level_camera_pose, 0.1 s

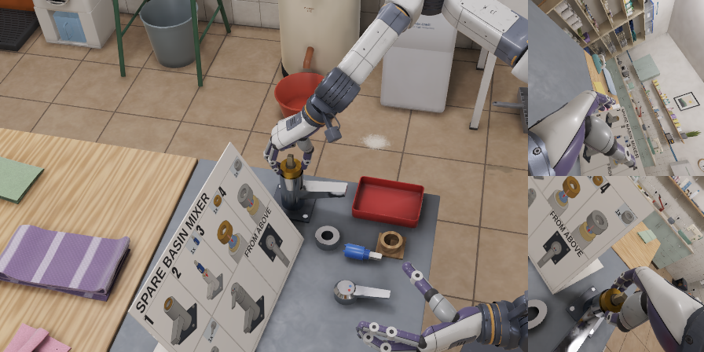R -19 1089 1042, 1 100 0, -100 1 -3, 39, tips 14 20 124, 24 75 125, 6 74 125, -10 42 56, -22 41 51. L 122 882 559, -77 -15 62, 63 -18 75, 96, tips 15 12 123, 21 -106 124, 4 -106 125, -13 -107 122, -28 -104 102. Camera 1218, -5 73 68, 100 7 0
R495772510501600500400501497039t500500500i500500500m500500500r500500500l500500500 L530720390423485562563482575096t500500500i500500500m500500500r500500500l500500500

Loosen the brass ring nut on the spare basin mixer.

R495772511500600500408500461023t504542484i498477494m500479492r500502499 L531720390
